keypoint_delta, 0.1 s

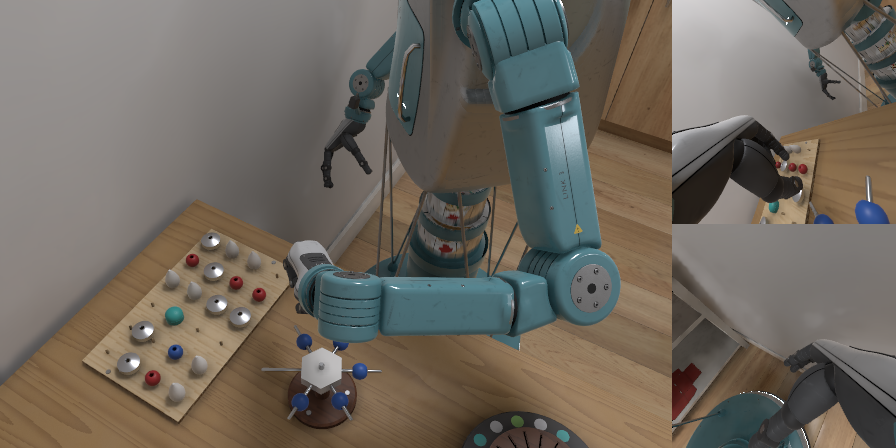R 29 1036 1093, 24 61 -75, -81 56 20, 96, tips 15 -12 123, 21 106 124, 4 106 125. L -53 723 524, -29 94 17, 25 24 -94, 16, tips 15 -25 124, 15 -69 125, 6 -43 74. Base. Camera 1598, 0 74 67, 100 0 0

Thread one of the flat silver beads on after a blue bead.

R500500500 L454500524539508503531506510t500500500i500500500m500500500 B500500500
